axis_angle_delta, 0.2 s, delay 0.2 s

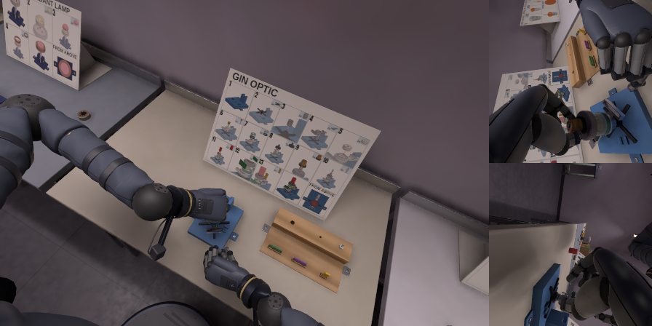R 381 1 945, 66 52 -54, -58 81 7, 13, tips 15 27 124, 16 66 125, 6 44 73, -10 40 65, -21 39 59. L 451 67 1019, 47 19 -86, -42 91 -3, 7, tips 15 -30 124, 15 -60 126, 7 -44 66, -10 -40 59, -21 -40 53. Camera 216 -89 1647, 53 22 -82, 53 -84 12

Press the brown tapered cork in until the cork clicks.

right position: 1.1 1.9 -1.5; rotation: -0.29 -0.89 0.35 5.2; gripper: 1.3; thumb: 0.0 0.0 0.1; index: -0.1 0.0 0.0; middle: 0.0 0.0 0.1; ring: 0.0 0.0 0.1; little: 0.0 0.0 0.1
left position: 0.0 0.1 0.7; gripper: 0.0; thumb: 0.1 -1.7 -0.5; index: 0.3 1.7 -0.6; middle: 0.0 -0.1 -0.3; ring: 0.0 -0.1 -0.1; little: 0.0 -0.1 -0.2
